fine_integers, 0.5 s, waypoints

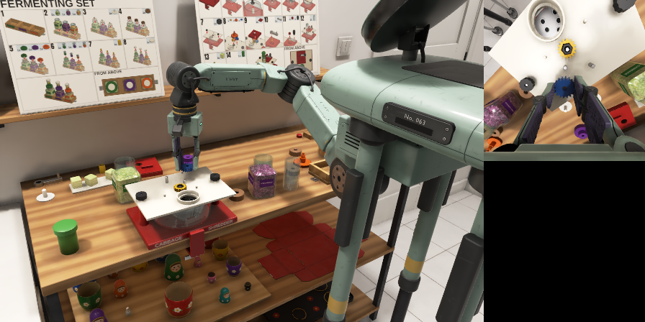R 567 313 145, 0 -1 -100, 63 77 -1, 33. Base. Camera -340 696 632, 76 -47 -44, -52 -86 3
56664,31303,14489,10549,29578,-181,3306,0,0,0

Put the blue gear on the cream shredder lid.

54441,33329,13270,11962,29092,-114,0,5,2,1
